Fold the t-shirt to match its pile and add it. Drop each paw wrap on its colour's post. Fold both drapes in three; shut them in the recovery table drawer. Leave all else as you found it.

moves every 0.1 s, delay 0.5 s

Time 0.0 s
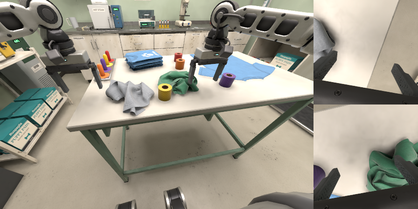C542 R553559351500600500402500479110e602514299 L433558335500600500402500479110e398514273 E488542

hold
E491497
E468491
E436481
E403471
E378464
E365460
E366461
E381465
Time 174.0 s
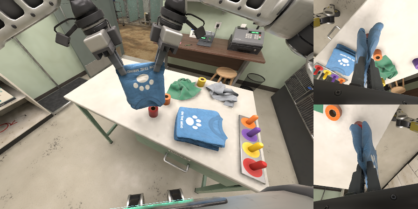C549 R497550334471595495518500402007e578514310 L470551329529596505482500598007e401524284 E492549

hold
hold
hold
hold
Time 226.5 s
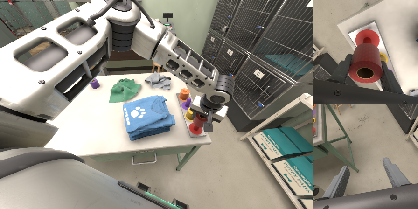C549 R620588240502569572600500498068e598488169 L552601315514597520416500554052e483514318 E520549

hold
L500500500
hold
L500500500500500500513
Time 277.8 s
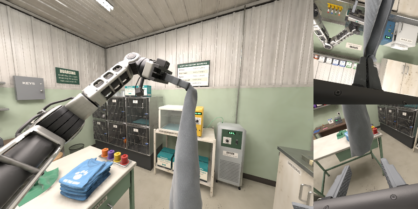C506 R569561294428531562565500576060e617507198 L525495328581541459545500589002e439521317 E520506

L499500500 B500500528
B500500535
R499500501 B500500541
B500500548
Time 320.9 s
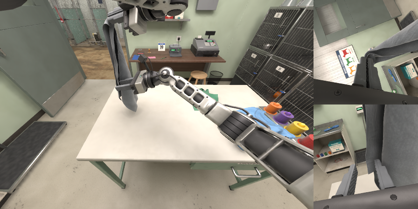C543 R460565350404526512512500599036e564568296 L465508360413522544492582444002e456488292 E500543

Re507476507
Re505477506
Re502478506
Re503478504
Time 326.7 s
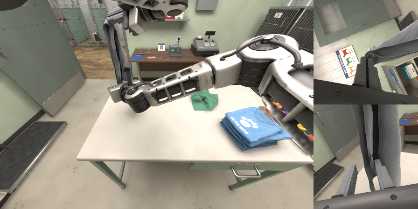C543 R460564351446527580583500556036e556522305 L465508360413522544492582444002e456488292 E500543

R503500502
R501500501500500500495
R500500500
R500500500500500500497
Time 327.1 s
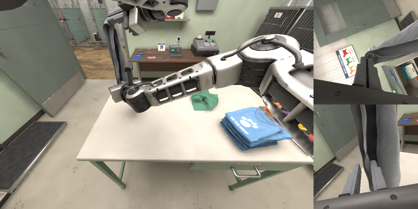C543 R460564352446527580583500556021e557522306 L465508360413522544492582444002e456488292 E500543

hold
hold
hold
R500500500500500500497
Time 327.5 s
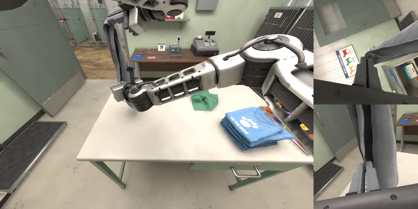C543 R462564353446527580583500556005e558522306 L465508360413522544492582444002e456488292 E500543

hold
hold
hold
hold
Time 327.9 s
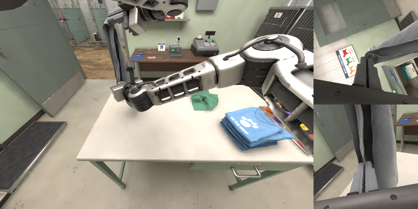C543 R462564353446527580583500556002e558522306 L465508360413522544492582444002e456488292 E500543

hold
hold
R507499499499497499500 L498500499499502499500
R516499499498494498500 L496501498499504497500
R524498499497490497500 L493502496498506495500
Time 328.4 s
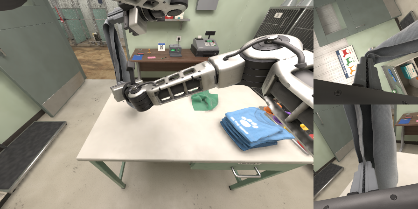C543 R462564353446527580583500556002e558522306 L465508360413522544492582444002e456488292 E500543

R528496498497487497500 L492503495497508494500
R529493497497486496500 L491503494497509494500
R527492497496486496500 L490504493497509494500
R524491497496487496500 L489505493497508493500
R521491497496487496500 L489506494497508493500e471495490
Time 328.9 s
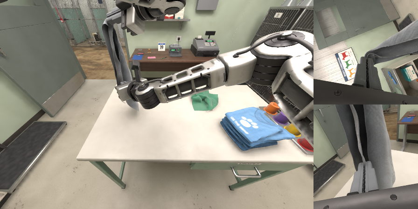C543 R466564352442530576579499561002e563521305 L464508360416525547492582443002e453487291 E500543

R517489496496486495500 L488506494497509494500
R514488496497486495500 L488506493497509494500
R510487496497487494500 L487506493496508493500
R507487496496488493500 L488507493495507493500
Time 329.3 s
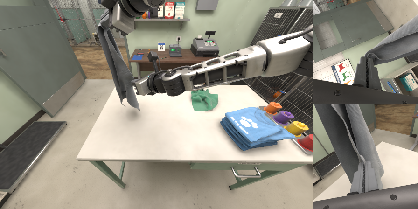C543 R478561351429537561565499576002e580514300 L460510357425535557491580440002e441484289 E500543

R505484496497489491500 L487508493494507493500
R505481496497489490500 L486509492494508492500
R504478496497490490500 L485510492494508492500
R503476495497490490500 L485510492494507493500
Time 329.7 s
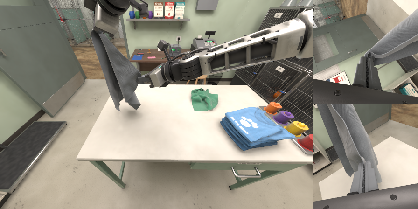C543 R486556349422545544548499588002e586502294 L455512354437544565491578438002e428482284 E500543

R503473495497489490500e485484490 L485512492494507493500
R503471495497489490500e491492494 L484513492494507492500
R502470495497490490500e492496498 L483513492494507492500
R501470495498490490500e492499501 L484513491494507493500
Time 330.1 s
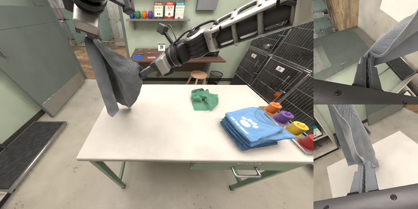C543 R488548348423557528533498594002e579488288 L449516351451556567492573432002e414485280 E500543

R501476496498492492500e493502503 L487511493495506495500
R501483497498494495500e495503504 L491507495496504496500
R501491499e498502503 L496504498
Re500501501
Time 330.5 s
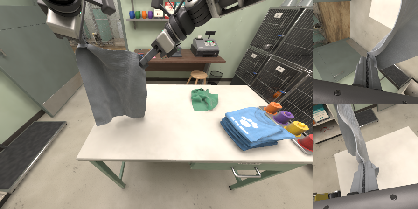C543 R490536346429569514518499598002e572480283 L442521347465567566492568427002e401491275 E500543

hold
R500500499500500500500 L499499500
hold
R500500500
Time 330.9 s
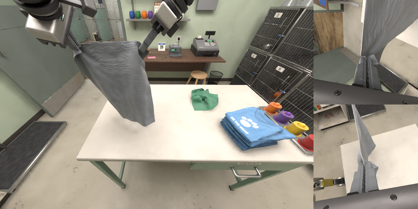C543 R490526344436576505507500600002e569480284 L437525344475573564491564423002e392497269 E500543

hold
hold
hold
hold
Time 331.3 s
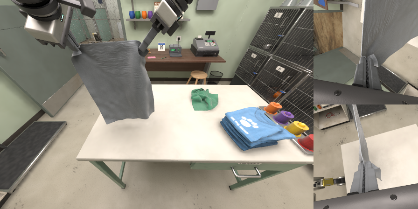C543 R490526344436576505507500600002e569480284 L436525344475573564491564423002e392497269 E500543

hold
hold
hold
hold
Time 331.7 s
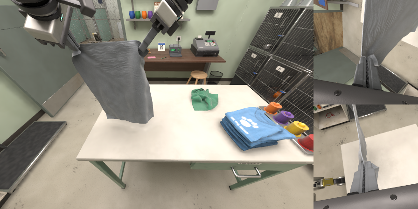C543 R490526344436576505507500600002e569480284 L436525344475573564491564423002e392497269 E500543

hold
hold
hold
hold
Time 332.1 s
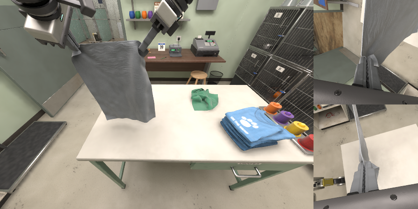C543 R490526344436576505507500600002e569480284 L436525344475573564491564423002e392497269 E500543

hold
hold
hold
hold
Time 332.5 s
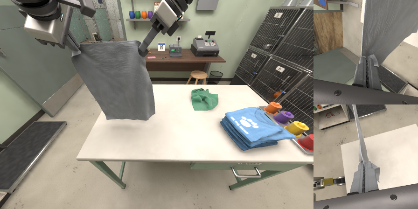C543 R490526344436576505507500600002e569480284 L436525344475573564491564423002e392497269 E500543

hold
hold
hold
hold
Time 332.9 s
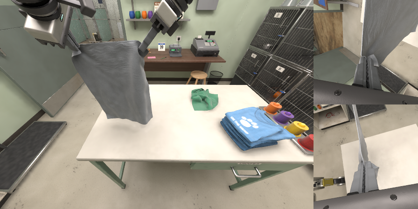C543 R490526344436576505507500600002e569480284 L436525344475573564491564423002e392497269 E500543

hold
hold
hold
hold
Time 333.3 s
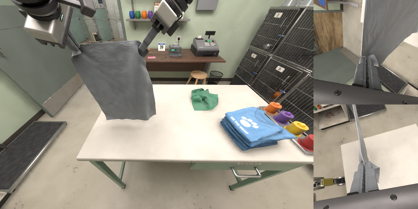C543 R490526344436576505507500600002e569480284 L436525344475573564491564423002e392497269 E500543

hold
hold
hold
hold
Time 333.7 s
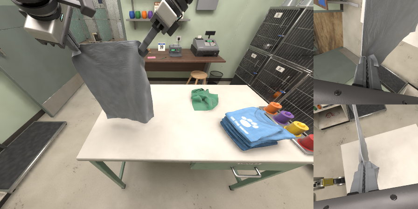C543 R490526344436576505507500600002e569480284 L436525344475573564491564423002e392497269 E500543

hold
hold
hold
hold
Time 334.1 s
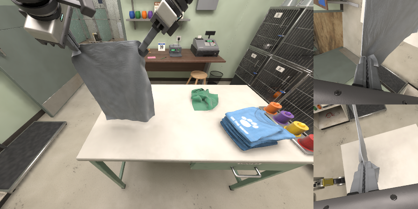C543 R490526344436576505507500600002e569480284 L436525344475573564491564423002e392497269 E500543

hold
hold
hold
hold
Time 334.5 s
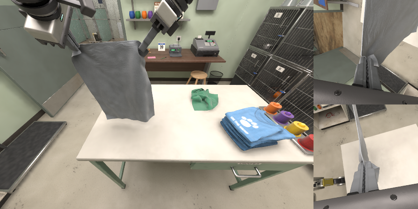C543 R490526344436576505507500600002e569480284 L436525344475573564491564423002e392497269 E500543

hold
hold
hold
hold
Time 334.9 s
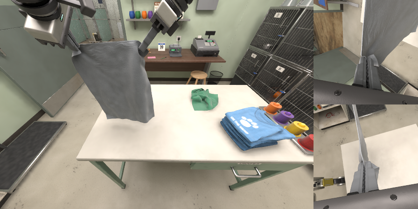C543 R490526344436576505507500600002e569480284 L436525344475573564491564423002e392497269 E500543

hold
hold
R499500506502500498500e498505505 L499500506499503502500
R498500514503500497500e495508509 L498500513499507504500
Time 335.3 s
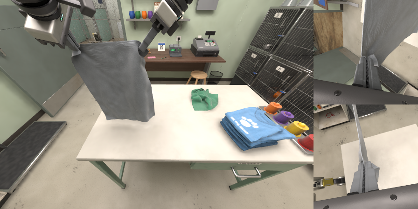C543 R490526344436576505507500600002e569480284 L436525344475573564491564423002e392497269 E500543

R498500520504500496500e491510511 L497501519498510506500
R498500522506501495500e488510510 L497501522498512508500
R498500522507501494500e487510509 L497501521497513508500
R498500521507501494500e487508508 L497500519497513508500
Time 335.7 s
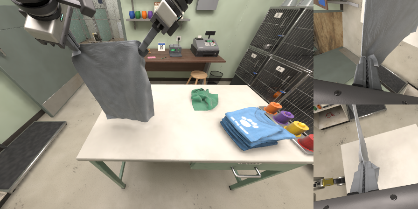C543 R490526345436577505507499600002e569480284 L436525345475573564490563423002e392497269 E500543

R498501519507501495500e486505505 L497500518498513508500
R498501517507501495500e486503503 L497501516498514508500
R498501515507501494500e487503502 L497501514497514508500
R498501514507501494500e488503502 L498501513497513508500
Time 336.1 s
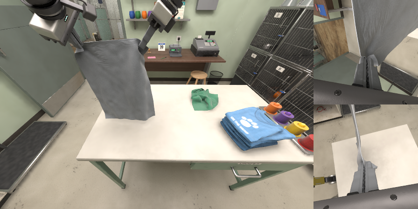C543 R489526353442580511508492599002e565484288 L435525353478573565472559424002e393498271 E500543

R498501512507501494500e490502501 L498501511498513508500
R499501511507502494500e491501500 L498501510498514508500
R499501509507502495500 L497502508498513508500
R498501508507501495500 L498502507498513508500
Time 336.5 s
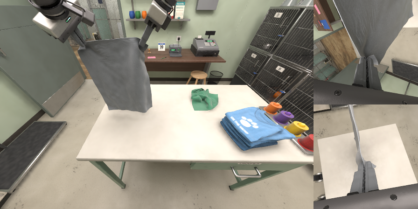C543 R489527361449583520508481598002e559487291 L434525361483573566451552430002e394499273 E500543

R499501506507501494500 L499501506498513508500
R499502505507501494500 L498502505497513508500e501499501
R499502504507501494500e496498498 L498503504497513509500e501499500
R499503504507501494500e497500499 L499502503497514509500e500501501
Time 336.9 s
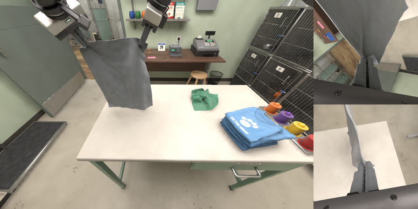C543 R488527366457585530508471595002e554488292 L433526366487574566432542440002e395499275 E500543

R500503503506501494500e497498498 L499503503497514508500
R499502502506501495500 L499503503498513508500
R499502502507501495500 L499503501498513508500
R500503501507501494500e497497497 L499503501497513508500
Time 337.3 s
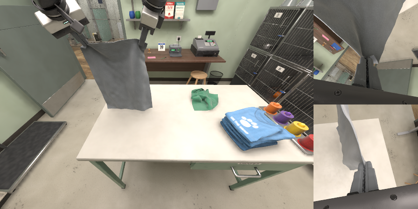C543 R487528369465585539506460592002e551487290 L432527368491575565417530454002e395500275 E500543

R500504501507501494500 L499503501497513508500
R500504501506501494500 L500504500497513508500
R500503500506501494500e496497497 L500504499497512508500
R499504498505501495500 L499505498497511507500
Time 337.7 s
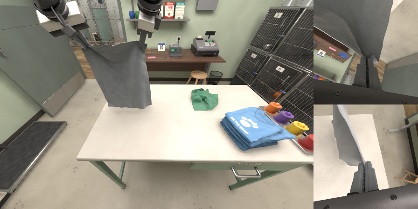C543 R487529370473584548504451587002e549486289 L432528369495577564406517471002e395501276 E500543

R500508492501500498500e504499500 L500508493497507504500
R501512485497500499500e510499501 L500512485496502501500
R501516477496500500500e511495498 L501515477496500500500
R500518471496500500500 L501518472496500500500
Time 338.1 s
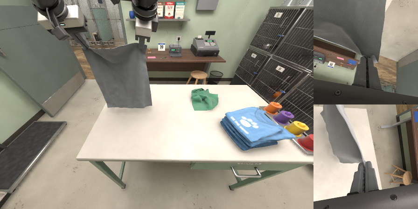C543 R487531371481581556500443582002e547484287 L432530369498579561401505490002e395502276 E500543

R501519470495500500500 L500520470495500500500
R501520472495500500500 L501520471495500499500e489504486
R501520475496500500500 L501520475496500499500e490505487
R501519476496500499500 L501519477496500500500
